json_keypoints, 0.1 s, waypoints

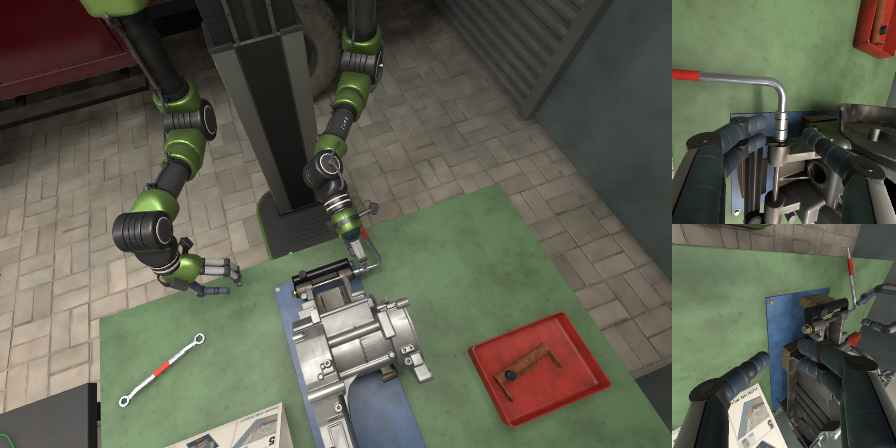R 469 -248 951, 26 57 -78, -12 82 56, 30, tips 0 -24 146, 12 23 146, -12 23 146. L 498 67 912, 48 13 -87, 87 -1 48, 38, tips 0 28 145, 12 -27 147, -12 -27 147. Base. Camera 759 -48 1682, -43 10 -90, 33 94 -5
{"right": {"points": [437.7, -317.0, 1044.2, 472.1, -268.5, 937.0, 466.1, -227.7, 965.3], "thumb": [0.0, -23.9, 145.5], "index": [11.5, 23.2, 146.2], "middle": [-11.5, 23.3, 146.1]}, "left": {"points": [439.8, 52.1, 1015.7, 523.0, 67.0, 925.6, 472.1, 67.4, 897.5], "thumb": [0.0, 28.4, 145.1], "index": [11.5, -26.8, 146.7], "middle": [-11.5, -27.0, 146.5]}, "base": [0.0, 0.0, 0.000]}

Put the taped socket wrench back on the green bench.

{"right": {"points": [437.6, -316.9, 1044.2, 472.3, -268.2, 937.3, 466.0, -227.8, 965.1], "index": [11.5, 23.3, 146.2], "middle": [-11.5, 23.4, 146.1]}, "left": {"points": [440.2, 48.5, 1014.7, 522.9, 62.3, 924.0, 471.7, 63.1, 896.2], "thumb": [0.0, 28.0, 145.0], "index": [11.5, -26.9, 146.7], "middle": [-11.5, -26.6, 146.4]}, "base": [-0.1, 0.7, 0.000]}
